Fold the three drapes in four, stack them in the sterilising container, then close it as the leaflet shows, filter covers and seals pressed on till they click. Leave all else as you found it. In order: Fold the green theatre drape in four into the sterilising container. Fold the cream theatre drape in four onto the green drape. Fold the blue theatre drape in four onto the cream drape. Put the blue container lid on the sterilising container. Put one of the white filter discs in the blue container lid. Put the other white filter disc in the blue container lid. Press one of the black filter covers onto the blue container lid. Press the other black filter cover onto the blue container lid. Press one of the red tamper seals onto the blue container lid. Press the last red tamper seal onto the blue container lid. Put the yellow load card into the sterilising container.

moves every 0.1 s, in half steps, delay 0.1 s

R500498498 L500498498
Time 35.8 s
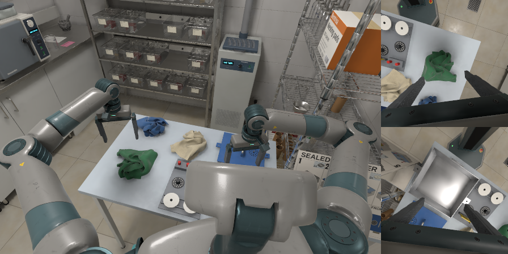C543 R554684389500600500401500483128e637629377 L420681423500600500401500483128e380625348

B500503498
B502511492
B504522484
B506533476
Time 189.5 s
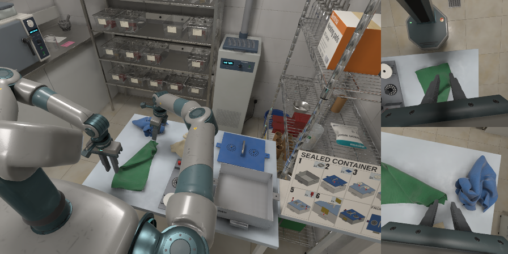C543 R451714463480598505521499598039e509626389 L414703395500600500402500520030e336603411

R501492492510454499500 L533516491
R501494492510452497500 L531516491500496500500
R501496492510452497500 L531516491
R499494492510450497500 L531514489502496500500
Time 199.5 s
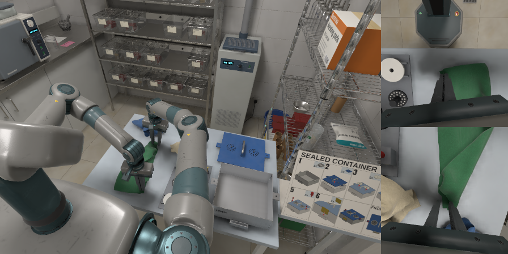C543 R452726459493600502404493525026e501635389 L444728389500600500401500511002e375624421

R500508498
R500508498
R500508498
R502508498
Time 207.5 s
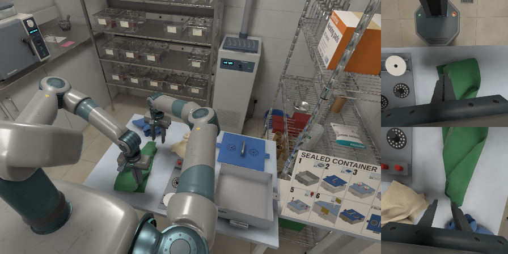C543 R457714454494600501406494533045e511626388 L441718392500600500401500514002e370617421

R539444446500526522500 L482436520500508502500e469446491
R541444448500526522500 L482436522500508500500e467448489
R541444448500526522500 L482436522500508500500
R541444448498526522500 L482436522500508500500
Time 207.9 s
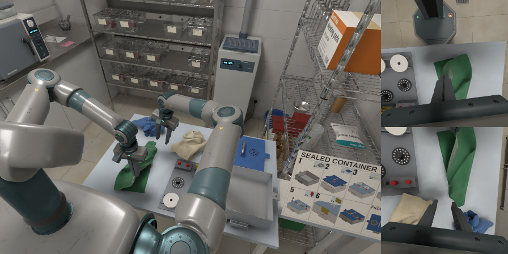C543 R463707447484599504412484544045e530620383 L438710395500600500402500518002e364608419

R541444448498526522500 L482436522500508500500
R541446450498526522500 L482436522500508500500
R539446450498524522500 L482436522500510500500
R526458457494522523500e570494455 L484434522500512502500
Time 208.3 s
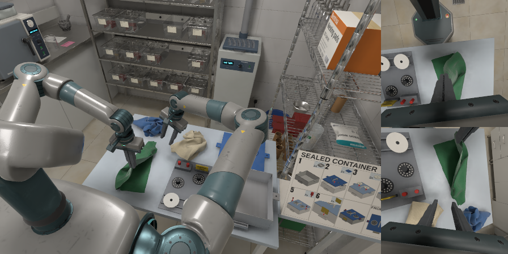C543 R470698439473596507422474557045e547616376 L435700399500600500403500522002e358602417

R515472464490520525500 L484432522500516502500
R503482472486520525500 L486430521500520500500
R497488474485518528500 L486430521500522500500
R496488476485518528500 L486430519500522500500
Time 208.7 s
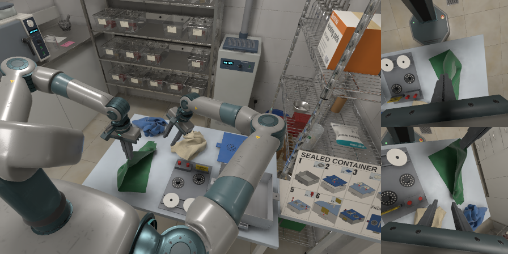C543 R473693433460591506435467568045e558616369 L433688404500600500405500531002e353596415

R496490476485518528500 L486430519500520500500e478466482
R498488476485518528500 L488430519500520500500
R498488476485518528500 L488430521502520500500
R496488476485518528500 L486430521502522500500
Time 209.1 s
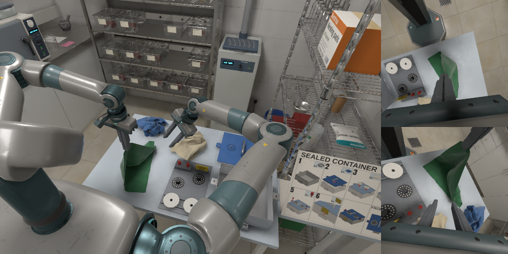C543 R472691429447585503447464577045e564621364 L430677407500600499409500542002e348590412

R496488476485518528500 L486430521500522500500
R496488476485518528500 L486430519500522502500
R498486478485518528500 L486430521500520502500
R498486478485518528500 L486428521500520500500
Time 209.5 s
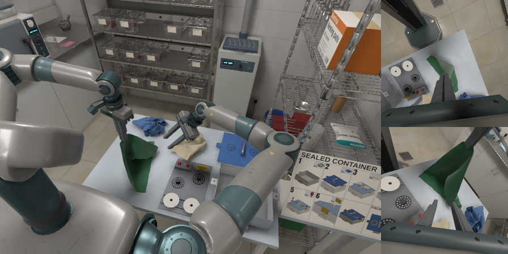C543 R472689426435576503461464585045e569626359 L428666411500600500415500553002e345586409

R498486478485518528500 L486430519500520500500e487476485
R498486478485518528500 L486428521500522500500
R498486478485518528500 L486430519500522500500
R498486478485518528500 L486430521500522500500
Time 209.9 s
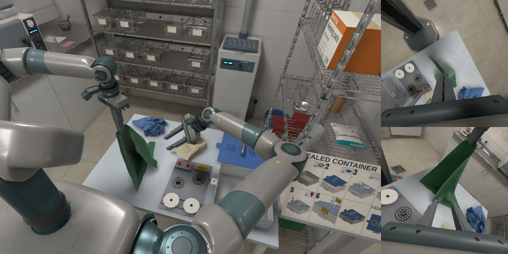C543 R472687423425566503475467591045e574632354 L426655415500600500421500562002e342582406

R498486478485518528500 L486430521502522500500
R498486480485518528500 L486430519500520502500
R498486480485518528500 L486428519500520502500
R500486480485518528500 L486430519500520500500e501478490
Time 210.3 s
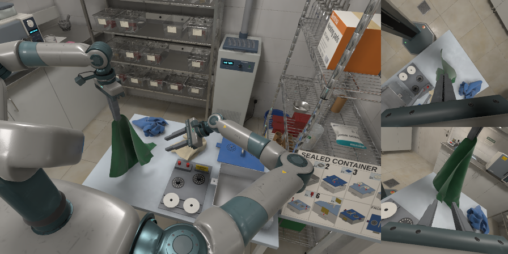C543 R471685420416555506489472595045e578638348 L424644418500600500429500571002e340579404

R500486480485518528500 L486430519500522500500
R500486480485518528500 L486430521502522500500
R500484480485518528500 L486428521502522500500
R500484480485518528500 L486430521500520500500
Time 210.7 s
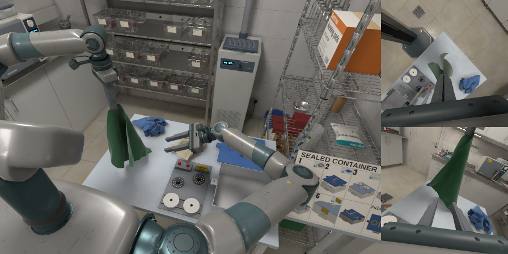C543 R472684417411544510501479598045e581644342 L422634421500600500437500578002e340576402

R500484480485518528500 L486430521500520500500
R500486482485518528500 L486430519500520500500
R502486482485518528500 L486430519502522500500
R502486482485518528500 L486430519502522500500e513478493
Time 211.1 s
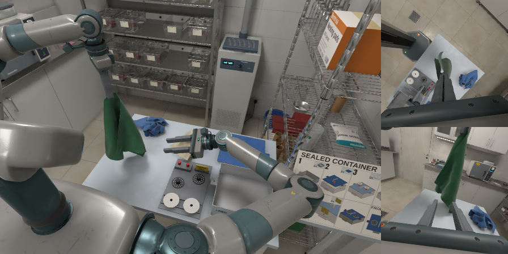C543 R472681414406530517515490598045e584650335 L420622426500600499447501585002e340573401

R502486482486518525500 L486434519500520502500e515478492
R501490486490514519500 L489450513500514502500
hold
hold
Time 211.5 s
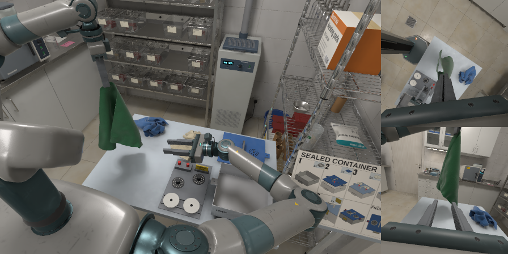C543 R472680412405519524524499597045e586656328 L418612429500600500456500590002e342570400

hold
hold
hold
hold
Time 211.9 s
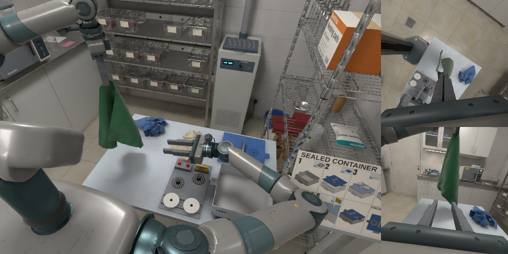C543 R472680412405518525525500597045e586657327 L418611429500600500457500590002e342569400

hold
R496498498 L496498496
hold
hold
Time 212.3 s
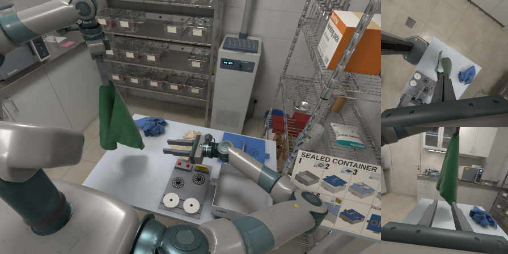C543 R472680412405518525525500597045e586657327 L418611429500600500457500590002e342569400

hold
hold
hold
hold
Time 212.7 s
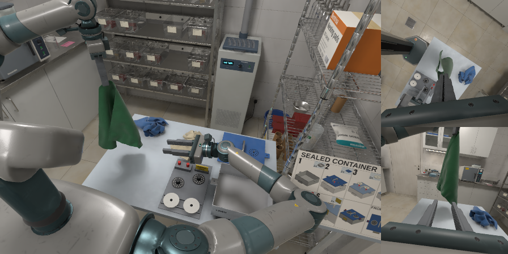C543 R472680412405518525525500597045e586657327 L417611429500600500457500590002e342569399

hold
hold
hold
hold
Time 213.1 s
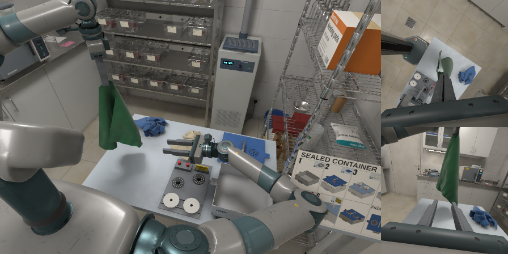C543 R472680412405518525525500597045e586657327 L417611429500600500457500590002e342569399

hold
hold
hold
hold
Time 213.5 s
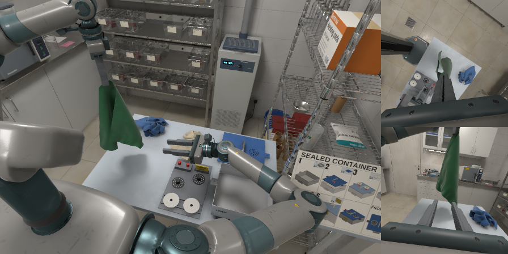C543 R472680412405518525525500597045e586657327 L417611429500600500457500590002e342569399

hold
hold
hold
hold
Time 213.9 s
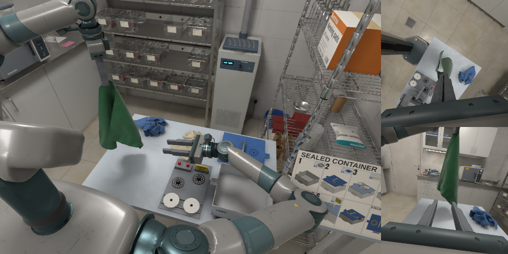C543 R472680412405518525525500597045e586657327 L417611429500600500457500590002e342569399

hold
hold
hold
hold
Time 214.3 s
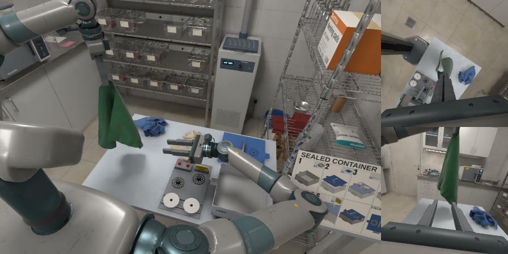C543 R472680412405518525525500597045e586657327 L417611429500600500457500590002e342569399

hold
hold
hold
hold
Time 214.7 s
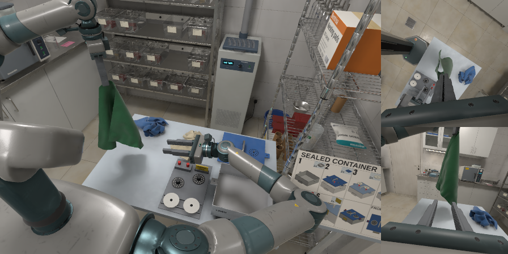C543 R472680412405518525525500597045e586657327 L417611429500600500457500590002e342569399

hold
hold
R496498498500500500505 L498498498500492500500
R494498497500502500500 L496498498500482500500
R492498497500504498500 L494498499500474500500
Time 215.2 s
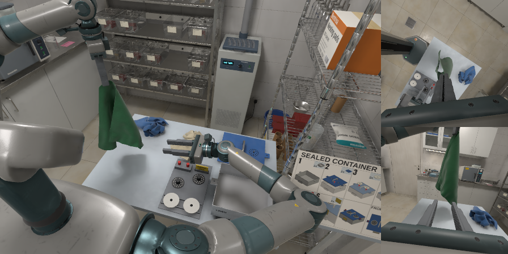C543 R472680412405518525525500597050e586657327 L417611429500600500456500590002e342569399

R492498497 L494498499502470500500
R492496497500504498500 L494496499502470500500
R491496495500504498500 L494496499502468498500
R492496497500504498500 L494496499500468498500
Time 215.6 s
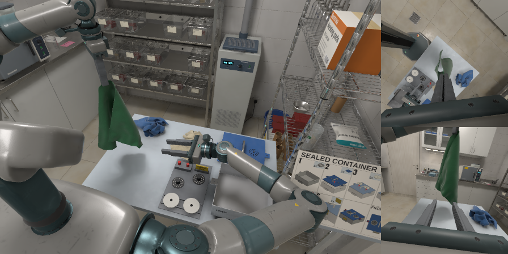C543 R471680412405519526527500596050e586656327 L417611429499600500443500582002e341568399

R492498497500504498500e501486508 L494496499500468500500
R490498497500504498500e501488508 L494498499500468500500
R489498495 L496498498500470500500
R492496497500504498500 L496498498500470500500e501490494
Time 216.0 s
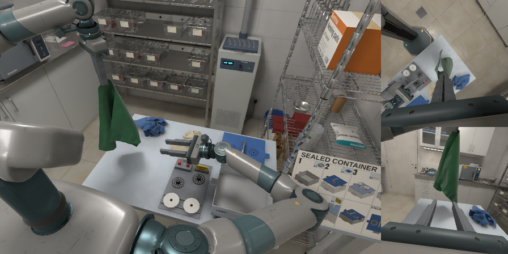C543 R469679412406520528529500596050e586654327 L416611429500600500429500571002e340568398

R492498497500504498500 L494496499500468500500
R491498495500504498500 L494496499500468500500
R491498495500504498500 L494496499500468500500
R492498497500504498500 L494496499500468500500
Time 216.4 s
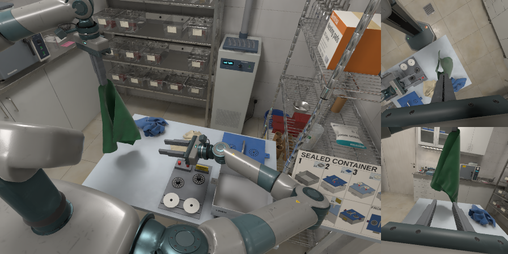C543 R468679411407521530531500595050e587653328 L415611429500600500418500558002e340566397

R492498497500504498500 L494496499500468500500
R490496497 L494498499500468500500
R489496495500504498500 L496498498500470500500
R490498497 L496496498502470500500
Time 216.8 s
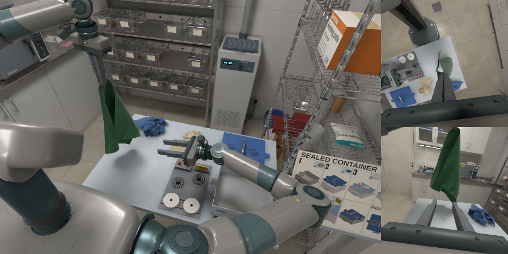C543 R467679411408522532533500594050e587651328 L414611430500600500409500542002e339565396

R491498495498504498500 L494496499502468500500
R492496497500504498500 L494496499500468500500
R491496495500504498500 L494498499500468500500e501490494
R492498497500504498500 L494498499500468500500
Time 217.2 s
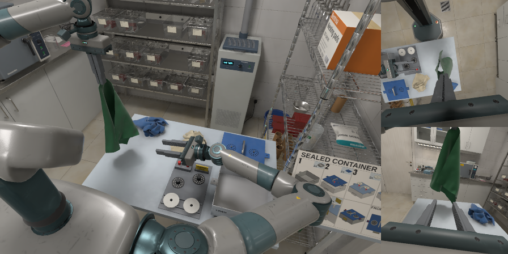C543 R466679411409523534535500594050e587649329 L414610430500600500404500526002e339564395

R492498497500504498500 L494496499500468500500
R492498497500504498500 L496496498500468500500
R491498495500504498500 L496496498500470500500
R490498497500504498500 L496498498500470500500
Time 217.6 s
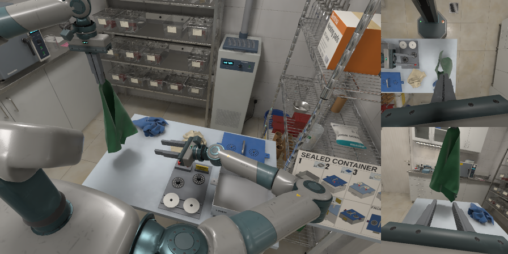C543 R464679411410524536537500593050e587647330 L413610430500600500400500509002e339562393

R490498497498504498500 L494496499502468500500
R488496497498504498500 L494496499502468500500
R488498497498504498500 L494496499500468500500
R488496497500504498500 L494496499500468500500
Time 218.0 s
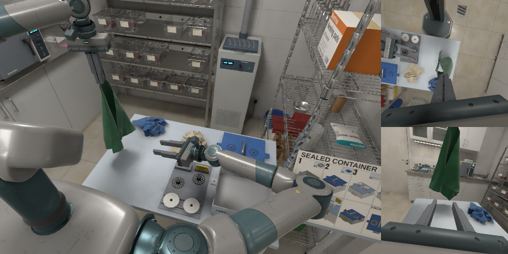C543 R463679410411525538539500592050e587644332 L412610430500600500400500492002e338561393

R490498499500504498500 L494498499500468500500
R490498499500504498500 L494498499500468500500e501490494
R490498497500504498500 L494498499500470500500
R488498497500504498500 L494496499500468500500
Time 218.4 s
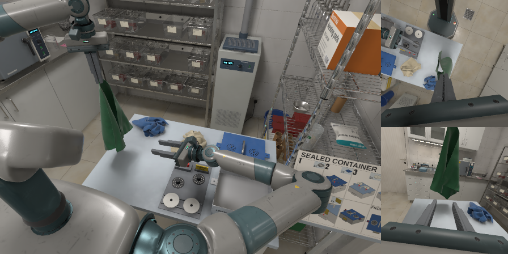C543 R461679410412525539541500591050e587641334 L412610430500600500403500477002e338560392

R488498497500506498500 L494496499502468500500
R488496497 L494496499502468500500
R488498497498504498500 L494498499500470500500
R488496497498504498500 L496498498500470500500
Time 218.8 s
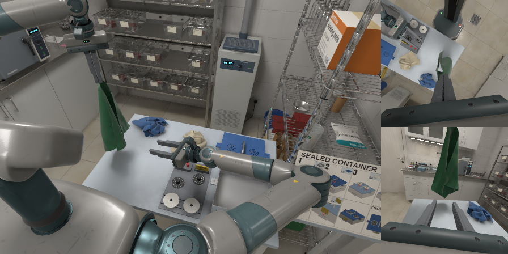C543 R459679410413526542544500590050e586637337 L411610431500600500409500458002e337559390

R488498497500504498500 L496498498500468500500
R488498497500504498500 L496496498500468500500
R490498497500504498500 L494496499500468500500
R490496499500504498500 L494496499500468500500e503490492
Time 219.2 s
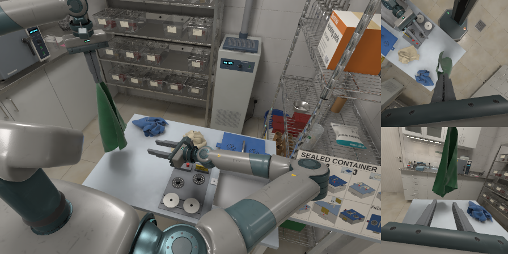C543 R458679410414527544546500589050e585633340 L410610431499600500418500443002e337558389

R490498497498504496500 L494496499500468500500
R488496497500506498500 L494496499502468500500
R488498497 L496496498502468500500
R488498497500504498500 L496496498500468500500
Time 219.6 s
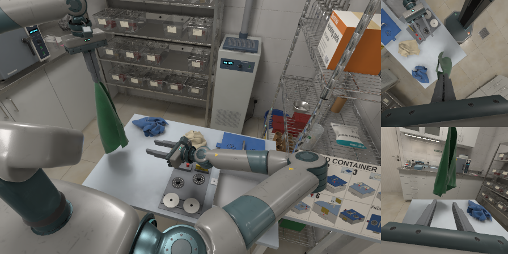C543 R456678410416529546548500588050e583628343 L409609431499600500429500430002e337556388

R490498499498504498500 L496498498500468500500
R490498497498504498500 L494498499500468500500
R488498497498504498500 L494498499500470500500
R488498497500504498500 L494496497500470500500
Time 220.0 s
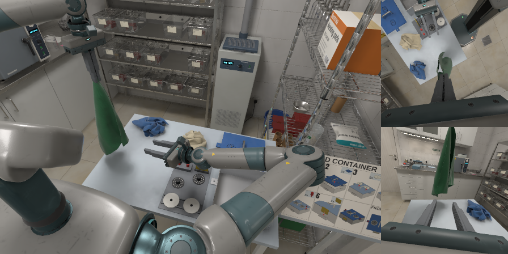C543 R454678410417530547550501587050e581625346 L409609431499600500442500418002e337555387

R488496497500504498500 L494496499500470500500
R492498497500504498500 L496496498500478500500
hold
hold
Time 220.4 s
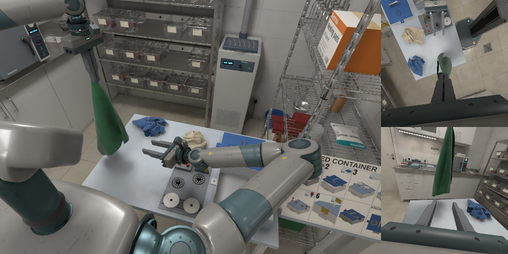C543 R452678410418531549552500586050e579621349 L408609431499600500456499410002e337554386

hold
hold
hold
hold
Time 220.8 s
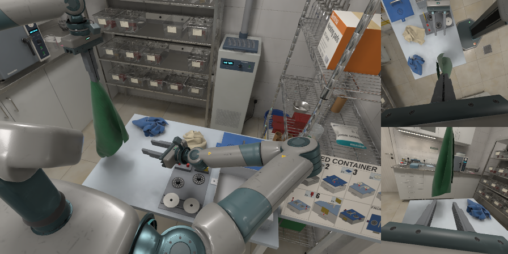C543 R452678410419531550552500585050e579621349 L408609431500600500458499409002e337554386

hold
hold
hold
hold
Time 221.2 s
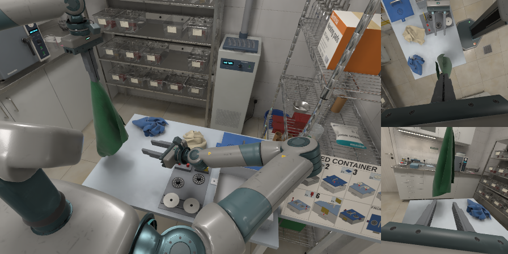C543 R452678410419531550552500585050e579621349 L408609431500600500458499409002e337554386

hold
hold
hold
hold
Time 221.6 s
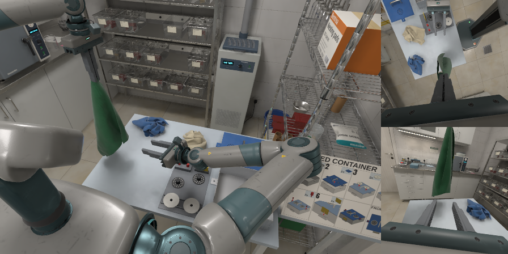C543 R452678410419531550552500585050e579621349 L408609431500600500458499409002e337554386

hold
hold
hold
hold
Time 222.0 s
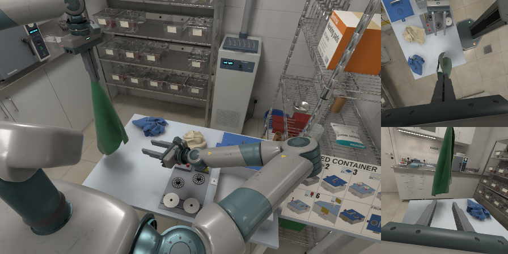C543 R452678410419531550552500585050e579621349 L408609431500600500458499409002e337554386

hold
hold
hold
hold
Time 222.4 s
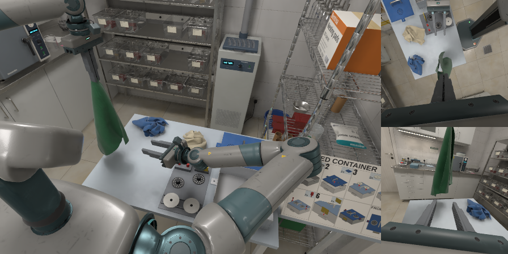C543 R452678410419531550552500585050e579621349 L408609431500600500458499409002e337554386

R500498498
hold
hold
hold
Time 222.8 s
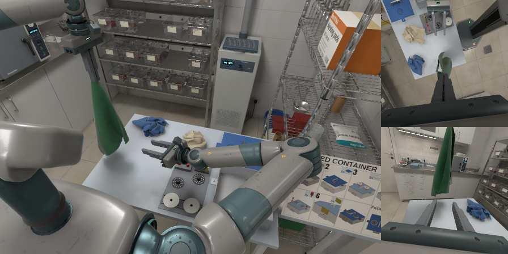C543 R452678410419531550552500585050e579621349 L408609431500600500458499409002e337554386

hold
hold
hold
hold
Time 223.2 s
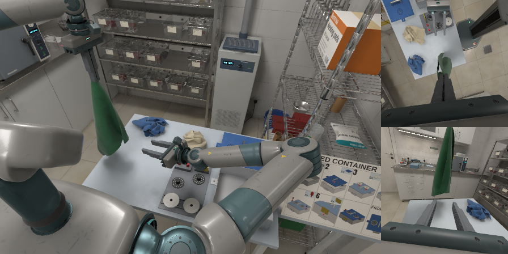C543 R452678410419531550552500585050e579621349 L408609431500600500458499409002e337554386

hold
hold
hold
hold
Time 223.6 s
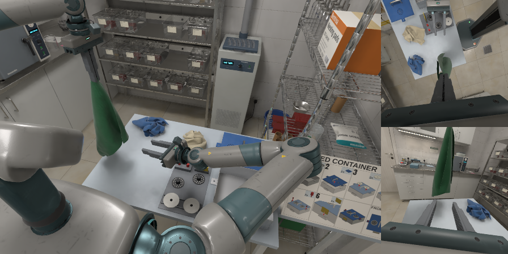C543 R452678410419531550552500585050e579621349 L408609431500600500458499409002e337554386

hold
hold
hold
hold
hold
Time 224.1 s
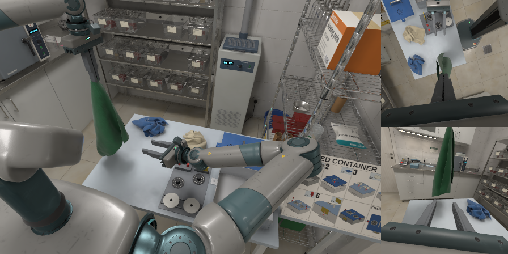C543 R452678410419531550552500585050e579621349 L408609431500600500458499409002e337554386

hold
hold
hold
hold
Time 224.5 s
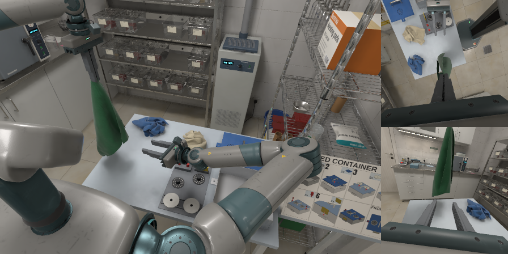C543 R452678410419531550552500585050e579621349 L408609431500600500458499409002e337554386

hold
hold
hold
hold
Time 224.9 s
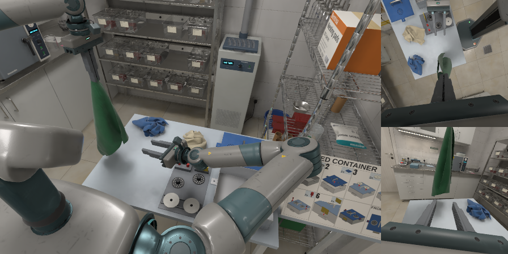C543 R452678410419531550552500585050e579621349 L408609431500600500458499409002e337554386

hold
hold
hold
hold
R484498500502512502495
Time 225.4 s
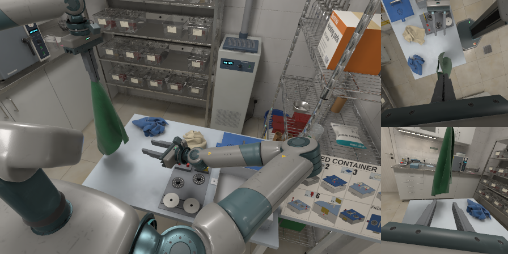C543 R452678410419531550552500585050e579621349 L408609431500600500458499409002e337554386

R470498501504524502500
R456500500504534504500
R454500500504540504500
R456502500504540504500
